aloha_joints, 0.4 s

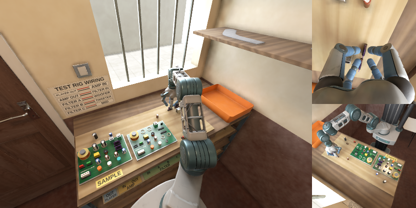R joints 52 -30 45 66 -1 69 9, 618 -313 72, 0 0 -100, 86 -50 0, 35, tips 0 -27 157, 28 0 158, 0 27 158, -27 0 158. Torso joints 573. Base. Camera 15 124 714, 67 -35 -65, -46 -89 0
[0.911, -0.527, 0.789, 1.153, -0.010, 1.202, 0.153, 0.22, 0.000, -0.027, 0.157, 0.028, 0.000, 0.158, 0.000, 0.027, 0.158, -0.027, 0.000, 0.158, 0.573, 0.000, 0.000, 0.000]

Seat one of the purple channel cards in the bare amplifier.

[0.914, -0.531, 0.819, 1.178, -0.009, 1.146, 0.153, 0.12, 0.000, -0.019, 0.157, 0.020, 0.000, 0.158, 0.000, 0.017, 0.158, -0.018, 0.000, 0.158, 0.573, 0.000, 0.000, 0.000]
